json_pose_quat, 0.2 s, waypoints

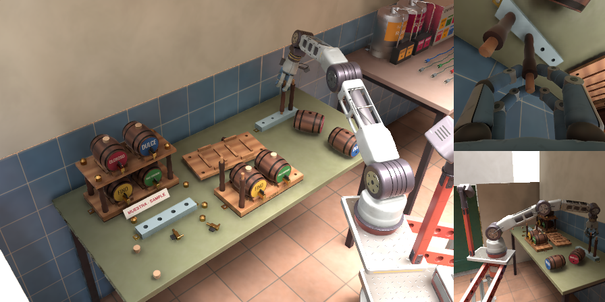R 544 -756 188, 30 -5 -95, 16 99 0, 16, tips 18 -15 146, 18 17 146, -18 5 143, -18 -5 142. Base. Camera 925 1134 1329, -5 -78 -63, -100 6 0
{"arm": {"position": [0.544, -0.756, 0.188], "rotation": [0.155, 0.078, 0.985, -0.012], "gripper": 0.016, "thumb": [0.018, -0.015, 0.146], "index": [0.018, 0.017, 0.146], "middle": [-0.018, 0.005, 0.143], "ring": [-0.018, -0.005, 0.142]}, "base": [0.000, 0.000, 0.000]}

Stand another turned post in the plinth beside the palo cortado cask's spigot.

{"arm": {"position": [0.545, -0.750, 0.200], "gripper": 0.001, "thumb": [0.018, 0.005, 0.137], "index": [0.018, -0.012, 0.132], "middle": [-0.018, -0.012, 0.134], "ring": [-0.018, 0.012, 0.133]}}
